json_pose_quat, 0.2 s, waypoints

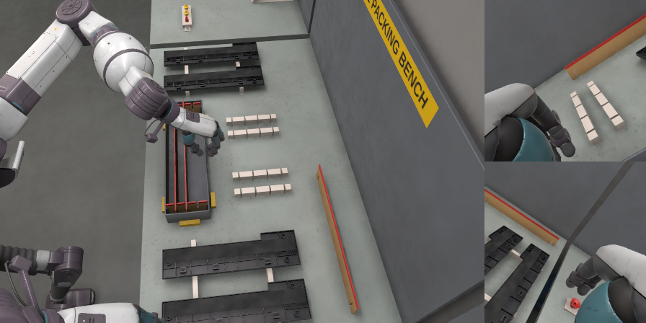R 559 -332 301, 0 0 -100, 100 0 0, 119, tips 21 -14 152, 30 130 154, 6 130 155. L 716 201 119, 7 0 -100, -100 -3 -7, 12, tips 21 -42 153, 30 -74 155, 5 -74 154. Base. Camera 749 -494 1048, 6 57 -82, 99 -11 0
{"right": {"position": [0.559, -0.332, 0.301], "rotation": [0.001, 0.707, 0.707, 0.000], "gripper": 0.119, "thumb": [0.021, -0.014, 0.152], "index": [0.030, 0.130, 0.154], "middle": [0.006, 0.130, 0.155]}, "left": {"position": [0.716, 0.201, 0.119], "rotation": [0.024, -0.718, 0.696, -0.024], "gripper": 0.012, "thumb": [0.021, -0.042, 0.153], "index": [0.030, -0.074, 0.155], "middle": [0.005, -0.074, 0.154]}, "base": [0.000, 0.000, 0.000]}

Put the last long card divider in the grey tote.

{"right": {"rotation": [0.000, 0.707, 0.707, 0.000]}, "left": {"position": [0.760, 0.168, 0.116], "rotation": [0.026, -0.718, 0.695, -0.027], "gripper": 0.013, "index": [0.030, -0.075, 0.155], "middle": [0.005, -0.075, 0.154]}}
